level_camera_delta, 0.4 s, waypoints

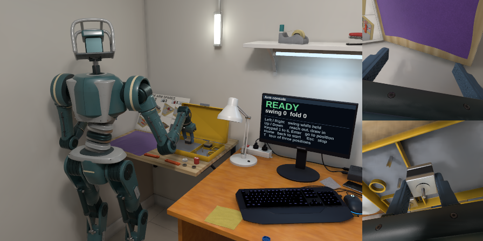R 37 721 1839, 15 96 22, -81 0 59, 42. L -501 667 2015, 27 82 50, -64 54 -55, 110. Base. Camera 813, -1 31 95, 100 2 0

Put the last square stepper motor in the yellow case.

R651504523500495500489 L500500500 B500500500
